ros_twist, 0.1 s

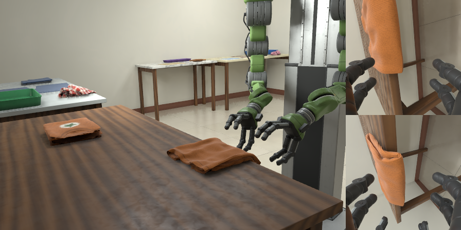R 512 5 788, 88 19 -43, -45 7 -89, 90, tips 18 -53 147, 18 53 147, -18 53 147, -18 -53 146. L 537 155 790, 80 -30 -52, -47 23 -85, 89, tips 19 53 146, 18 -52 147, -18 -53 147, -18 53 147. Base. Camera 1412 690 1156, -64 -73 -24, -75 66 -5

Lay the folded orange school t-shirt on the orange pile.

right_twist: {linear: {x: 0.016, y: 0.026, z: -0.020}, angular: {x: 0.01, y: -0.15, z: -0.04}}
right_gripper: {position: 0.090}
right_thumb: {thumb_x: 0.000, thumb_y: 0.000, thumb_z: 0.000}
right_index: {index_x: 0.000, index_y: 0.000, index_z: 0.000}
right_middle: {middle_x: 0.000, middle_y: 0.000, middle_z: 0.000}
right_ring: {ring_x: 0.000, ring_y: 0.000, ring_z: 0.000}
left_twist: {linear: {x: 0.018, y: -0.011, z: -0.028}, angular: {x: -0.17, y: -0.17, z: 0.22}}
left_gripper: {position: 0.090}
left_thumb: {thumb_x: 0.000, thumb_y: 0.000, thumb_z: 0.000}
left_index: {index_x: 0.000, index_y: 0.000, index_z: 0.000}
left_middle: {middle_x: 0.000, middle_y: 0.000, middle_z: 0.000}
left_ring: {ring_x: 0.000, ring_y: 0.000, ring_z: 0.000}
cmd_vel: {linear: {x: 0.000, y: 0.000}, angular: {z: 0.00}}
